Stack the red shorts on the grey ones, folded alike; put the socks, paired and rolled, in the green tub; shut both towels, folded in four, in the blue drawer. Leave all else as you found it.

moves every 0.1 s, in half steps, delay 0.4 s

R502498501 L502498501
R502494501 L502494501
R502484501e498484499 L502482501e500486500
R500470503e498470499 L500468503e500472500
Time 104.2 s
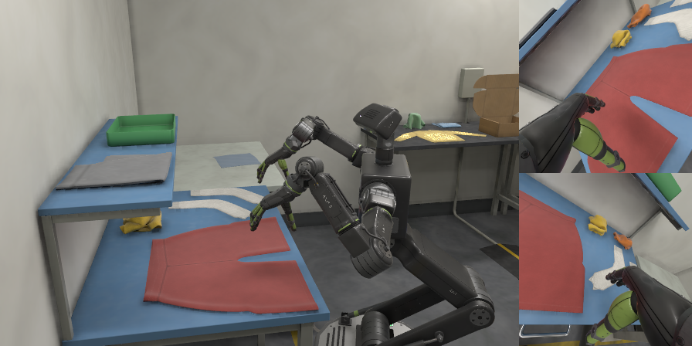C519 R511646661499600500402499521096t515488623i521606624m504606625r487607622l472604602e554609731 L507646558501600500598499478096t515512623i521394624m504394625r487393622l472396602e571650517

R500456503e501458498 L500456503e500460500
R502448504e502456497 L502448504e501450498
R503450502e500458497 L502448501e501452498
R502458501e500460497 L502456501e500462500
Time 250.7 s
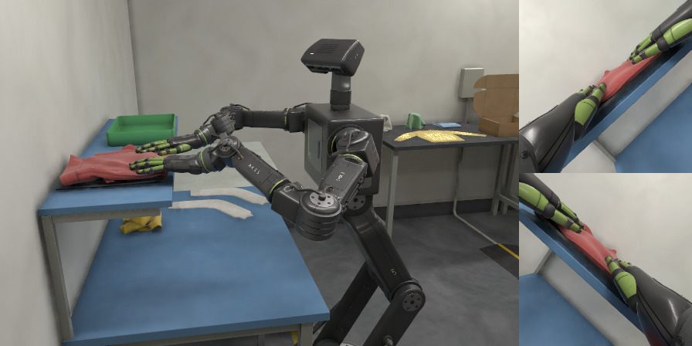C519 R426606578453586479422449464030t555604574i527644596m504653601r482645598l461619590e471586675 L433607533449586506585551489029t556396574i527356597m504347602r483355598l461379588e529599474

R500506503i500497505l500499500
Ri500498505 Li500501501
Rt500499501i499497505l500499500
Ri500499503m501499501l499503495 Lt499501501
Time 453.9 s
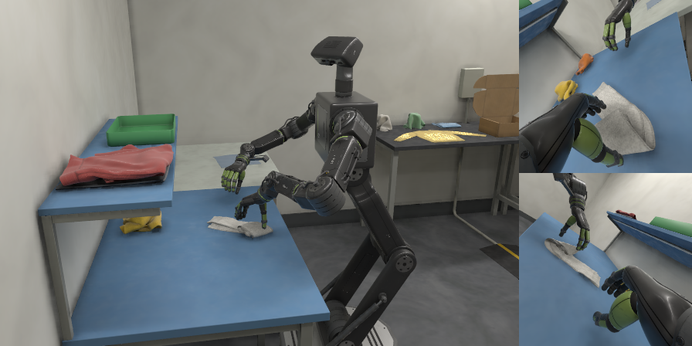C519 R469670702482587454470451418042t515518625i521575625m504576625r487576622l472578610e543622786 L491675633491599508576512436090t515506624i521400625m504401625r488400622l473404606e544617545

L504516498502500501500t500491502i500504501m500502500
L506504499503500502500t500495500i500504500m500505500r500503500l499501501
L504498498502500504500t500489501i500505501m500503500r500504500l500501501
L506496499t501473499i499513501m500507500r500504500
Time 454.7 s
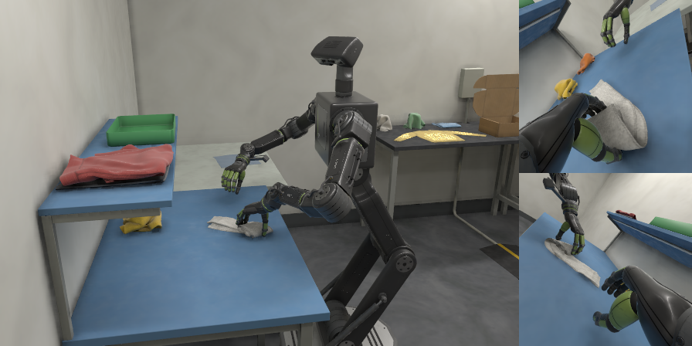C519 R469670702482587454470451418042t515518625i521575625m504576625r487576622l472578610e543622786 L492683633487598511576517437077t515497625i521405626m504404625r487404622l472405607e548622545

L506498499t500501500i500507497m500510499r500511500l499507500
L506498499503500502500t498517506i500498500m500501501r500506500l499504500
L506500499t497535507i501484501m500486502r500494500l500494500
L504500498502500504500t498527506i501490502m500495502r500501500l500502500
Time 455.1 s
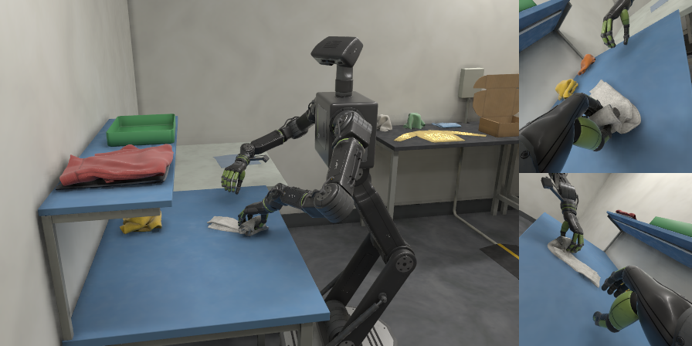C519 R469670702482587454470451418042t515518625i521575625m504576625r487576622l472578610e543622786 L493683633486598512576519437011t518453617i520431625m504423624r487415622l473415610e550622545

L504498498t499522502i501489501m500492501r500496500l501497499
L507498497502500504500t500505500i500499500m500501500r500501500l500502499
L507498497502500504500
L507500497503500502500t500498500m500501500
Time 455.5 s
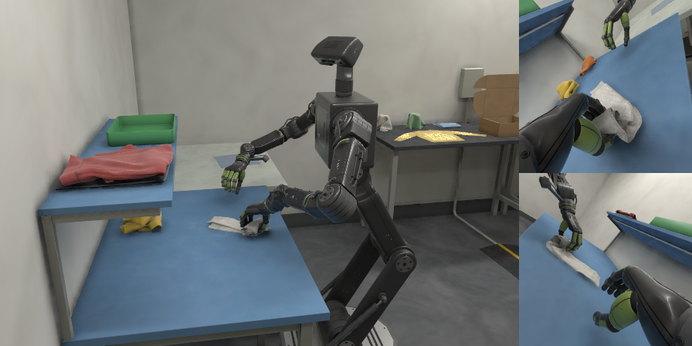C519 R469670702482587454470451418042t515518625i521575625m504576625r487576622l472578610e543622786 L493683633484598514575521438037t516475624i521424625m504422625r487420622l472417610e552622544

Li500501500
hold
L500498500
hold
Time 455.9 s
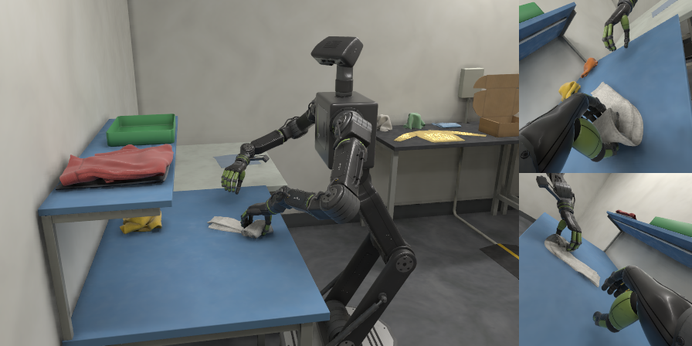C519 R469670702482587454470451418042t515518625i521575625m504576625r487576622l472578610e543622786 L494683633481597515575524438050t515486624i521420625m504421625r487420622l472419609e554622544

hold
hold
L503498502502500504500t500492499i500504500m500502500r500506500l500505500
L502498504504500505500t502475495i499513498m500507499
L502500504505500506500t504460487i499522495m500512497r500506500l500505500
